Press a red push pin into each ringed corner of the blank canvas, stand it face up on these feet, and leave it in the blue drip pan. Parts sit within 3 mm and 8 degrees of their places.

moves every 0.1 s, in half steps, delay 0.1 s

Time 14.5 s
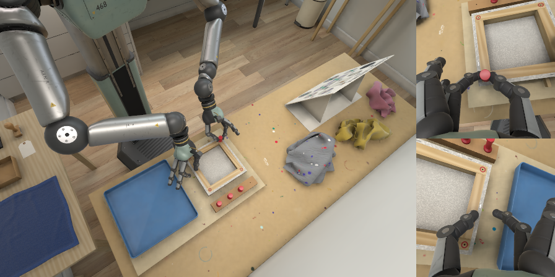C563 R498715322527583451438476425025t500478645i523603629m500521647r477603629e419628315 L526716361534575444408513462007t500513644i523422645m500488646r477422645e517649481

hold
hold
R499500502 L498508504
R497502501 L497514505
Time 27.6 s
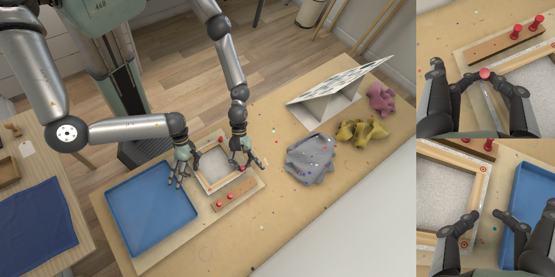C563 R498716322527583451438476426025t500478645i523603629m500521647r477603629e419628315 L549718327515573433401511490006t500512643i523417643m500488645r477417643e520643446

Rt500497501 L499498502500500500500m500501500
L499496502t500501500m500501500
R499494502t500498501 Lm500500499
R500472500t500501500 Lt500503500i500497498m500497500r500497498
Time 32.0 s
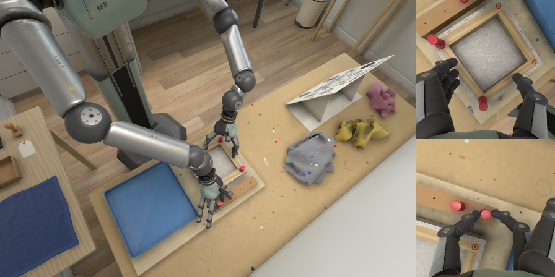C563 R526719291533587463444487418018t500481645i523603629m500517647r477603629e437615317 L526712345489589456401494512100t500561646i523443647m500443647r477443647e526639451

Rt500505500m500495500 Lt500493499i500511500m500511500r500511500
Rt500503500m500498500 Lt500492499i500510500m500505500r500510500
Rt500512495i500498502m500481491r500498502 Lt500492500i500505500m500505500r500505500
Rt500523487i500495505m500464477r500495505 Lt500491500i500503500m500504500r500503500
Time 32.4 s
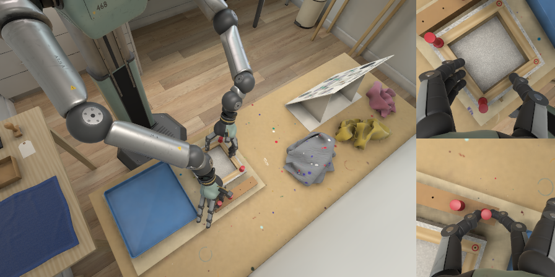C563 R526719291533587463444487418011t500485645i523603629m500514647r477603629e437615318 L526713345489589455401494512081t500553645i523456647m500455647r477456647e526639451

Rt500527484i500494505m500460473r500494505 Lt500501500i500501500m500501500r500501500
Rt500525486i500493505m500463476r500493505 Lt500492500i500507500m500506500r500507500
Rt500525486i500494505m500462475r500494505 Lt500500499i500501500m500502500r500501500
Rt500526485i500493505m500461474r500493505 Lt500496500m500501500
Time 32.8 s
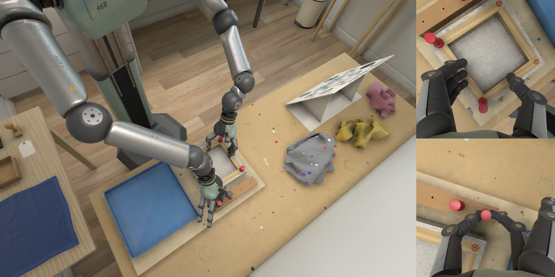C563 R526719291533587463444487418007t500487644i523596634m500512646r477596634e437615318 L526713345489589455401494512073t500548645i523460647m500458647r477460647e526639451

R497494501i500493504r500493504 Lt500498500i500499500m500501500r500499500
R497480501i500494504r500494504 Lt500484498i500507499m500507499r500507499
R498464504i500493504r500493504 Lt500499500i500499500m500499500r500499500
R489454519500494500500i500493504r500493504 L497500501500502500500t500498500i500499500m500499500r500499500
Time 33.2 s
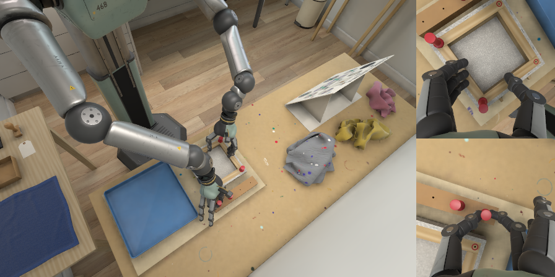C563 R526718291534587463444487418007t500487644i523588640m500512646r477588640e436614317 L526713345489589455401494512063t500542645i523462647m500462647r477462647e526639451

R478452543500488500500 L497502501t500504500i500496500m500496500r500496500
R464466565500484500500 L497502501t500502500
R455484583500480500500i500497501r500497501 L497502501
R451494592499478502500 L499502502
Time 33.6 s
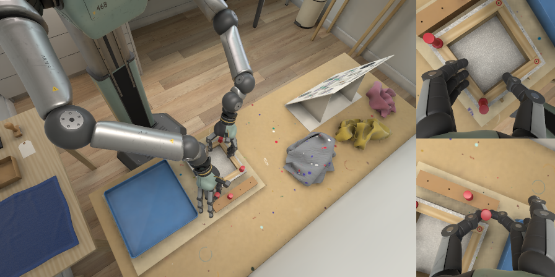C563 R521709299536586465450487414007t500487644i523582644m500512646r477582644e430609310 L526714344488589456401494513064t500542645i523460647m500460646r477460647e526639451

R452498590499480502500
R454502591500482500500i500498501r500498501
R453508588500482500500
R458508582502484501500
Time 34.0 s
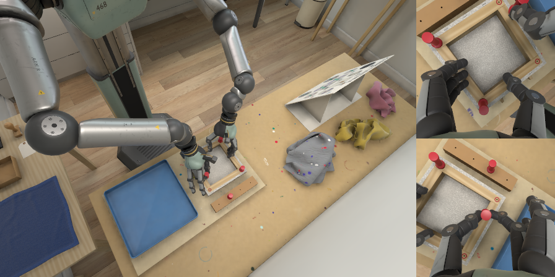C563 R511709319541586471464486408007t500487644i523579645m500512646r477579645e423608306 L526714344488589456401494513065t500542645i523459646m500459646r477459646e526639451

R465508567502488501500
R472506551500492500500
R482504534500496500500
R490502522500496500500
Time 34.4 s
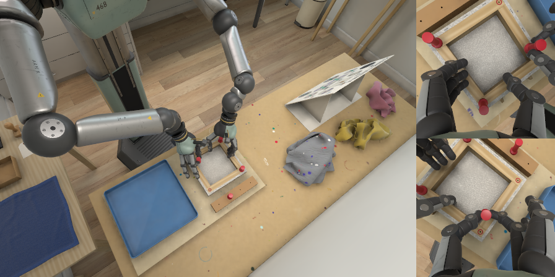C563 R503711334543586475473486405007t500487644i523578645m500512646r477578645e421610306 L526714344488589456401494513065t500542645i523459646m500459646r477459646e526639451

R494500513
R495498506
hold
hold
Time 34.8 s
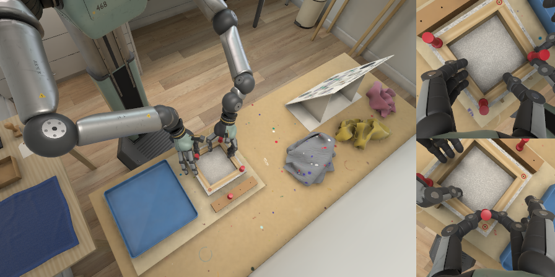C563 R501711337544587476475486404007t500487644i523578645m500512646r477578645e421611306 L526714344488589456401494513065t500542645i523459646m500459646r477459646e526639451

hold
hold
hold
R500498500
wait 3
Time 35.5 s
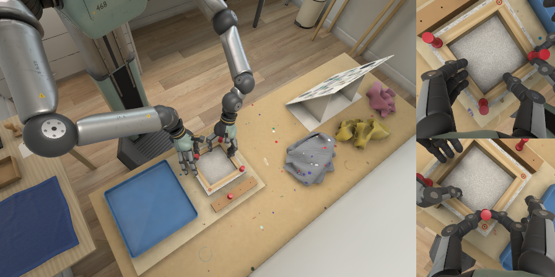C563 R501711337544587476474486404007t500487644i523578645m500512646r477578645e421611306 L526714344488589456401494513065t500542645i523459646m500459646r477459646e526639451

R481502507503500499500
R466504511
R462506511503500499500
R467508509503500499500
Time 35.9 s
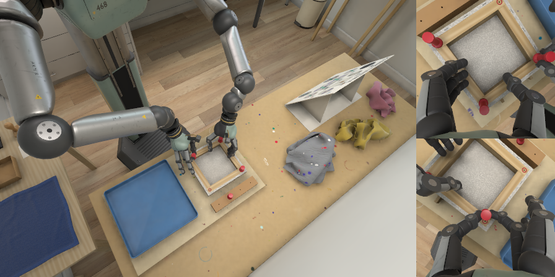C563 R497712338544587477474488404007t500487644i523578645m500512646r477578645e418611305 L526714344488589456401494513065t500542645i523459646m500459646r477459646e526639451

R481508507
R495508502
R499508502
R499510502
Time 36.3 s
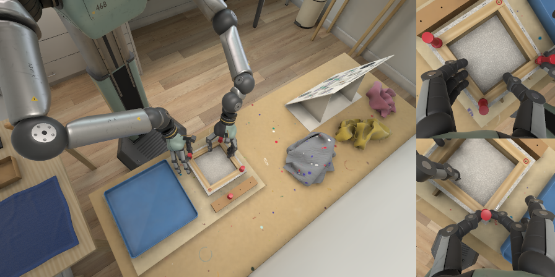C563 R494714339544587478474489404007t500487644i523578645m500512646r477578645e415611305 L526714344488589456401494513065t500542645i523459646m500459646r477459646e526639451

R497512501
R495514502
R495514502501500503500t500526485m500459473
L499502502
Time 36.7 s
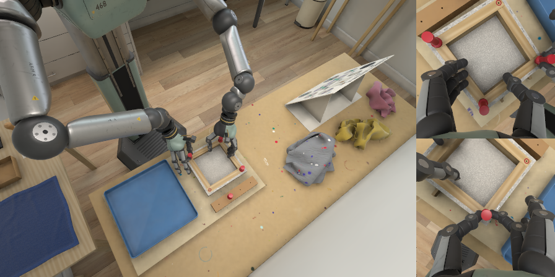C563 R494714339545586477474489404007t500488643i523578645m500512645r477578645e415612305 L526714344489589455401494513065t500542645i523459646m500459646r477459646e526639451

hold
Rt500527484m500458471
hold
hold
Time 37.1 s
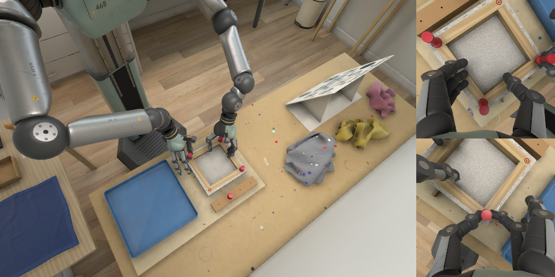C563 R494714339545587478474489404006t500488643i523578645m500512645r477578645e416612305 L526714345489589456401494513065t500542645i523459646m500459646r477459646e526639451

R497500501
R502488501
R517484497
R528482493
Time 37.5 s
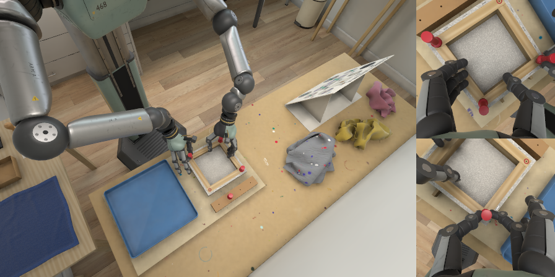C563 R495713339544587478474489404006t500488643i523578645m500512646r477578645e416611305 L526715344488589456401494513065t500542645i523459646m500459646r477459646e525639451

R527488495
R521492497
R512496497
R508496497
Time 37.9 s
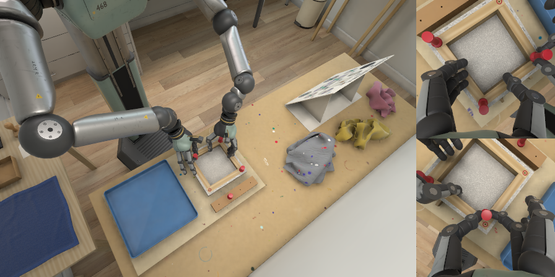C563 R501711337544587478474489404006t500488643i523578645m500512646r477578645e419610306 L526714345488589456401494513065t500542645i523459646m500459646r477459646e526639451

hold
hold
hold
hold
R481502507
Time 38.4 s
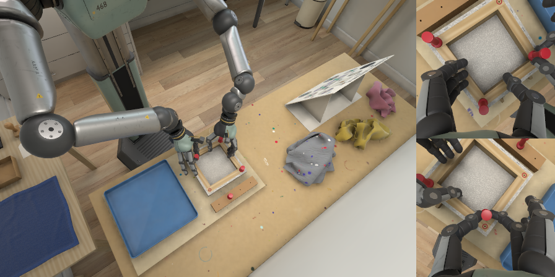C563 R501711337544587478474489404006t500488643i523578645m500512646r477578645e420610306 L526714345488589456401494513065t500542645i523459646m500459646r477459646e526639451

R466504513
R461508513499500497500
R469510510
R483508508
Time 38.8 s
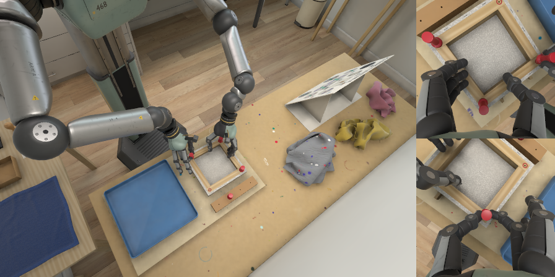C563 R495713339545587478474489404006t500488643i523578645m500512646r477578645e416611305 L526714344488589456401494513065t500542645i523459646m500459646r477459646e526639451

R494508504
R499508502
R499508502
R499510502
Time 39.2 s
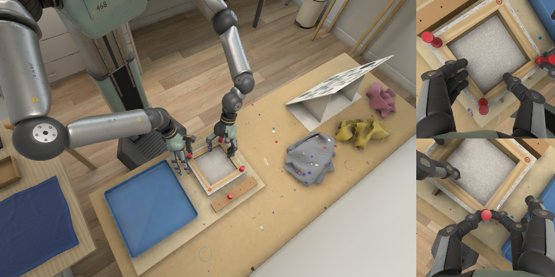C563 R494715339545587478474489404006t500488643i523578645m500512646r477578645e415612305 L526714344488589456401494513065t500542645i523459646m500459646r477459646e526639451

R497510501
R497508501
hold
hold
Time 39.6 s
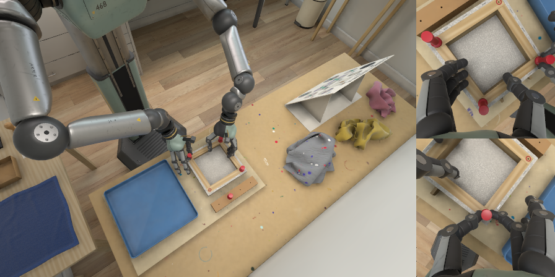C563 R494716339545586478474489404006t500488643i523578645m500512646r477578645e415612305 L526714345489589456401494513065t500542645i523459646m500459646r477459646e526639451

R497508501501500503500 L499500502
R495512502 L499502502
R495516502 L499504502
R493520501 L499504502
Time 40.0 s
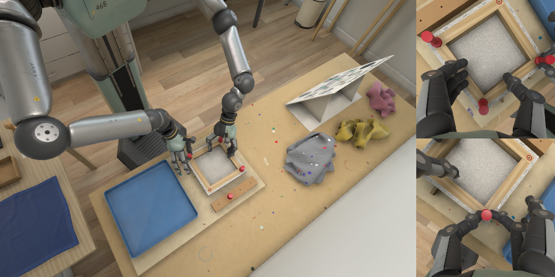C563 R494716339544587478474489404006t500488643i523578645m500512645r477578645e416612305 L526715345489589456401494513065t500542645i523459646m500459646r477459646e525639451

R494520499 L498504504
R494520499501498503500 L498506504501500503500r500499501
R493522501 L498508504
R491524500500500504500 L498510504
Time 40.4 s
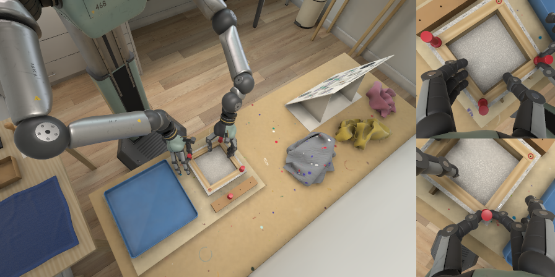C563 R494717339545587478474489404006t500488643i523578645m500512645r477578645e416613305 L526715345488589455401493513065t500542645i523459646m500459646r477459646e525639451

Rt500527484m500457470
Rt500528483m500456468
Lr500500501
R491524500
Rt500529482m500454466
hold
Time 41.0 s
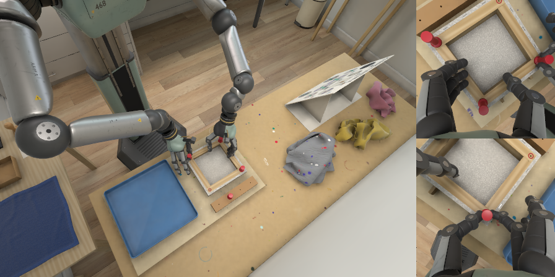C563 R494717339544587478474489404006t500489643i523578645m500513645r477578645e416613306 L526715345489589456401494513065t500542645i523459646m500459646r477459646e525639450

Rt500523487m500462476
R494518499t500508497m500485495 L499502502
R496510500501500503500t500499500m500499500 L500496500500500500500
R497504501500500500500m500500501 L500496500
R498498499t500499500m500499500
R498496499t500499500m500499499
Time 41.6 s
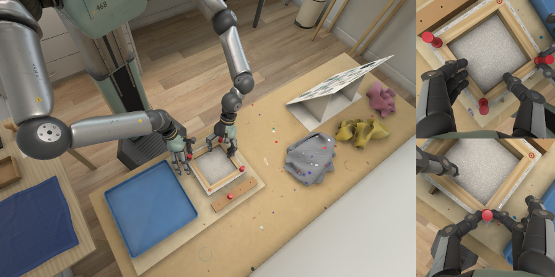C563 R494717339544587478474489404011t500487643i523578645m500515647r477578645e416613306 L526715344489589456401494513065t500542645i523459646m500459646r477459647e525639451

Rt500497500m500501499 Lr500499500
Rt500493501i500508496m500505500r500508496
R499494502t500491501i500514492m500506500r500514492 Lr500500499
R499472502t500494501i500517490r500517490
R503450499i500513491m500502500r500513491
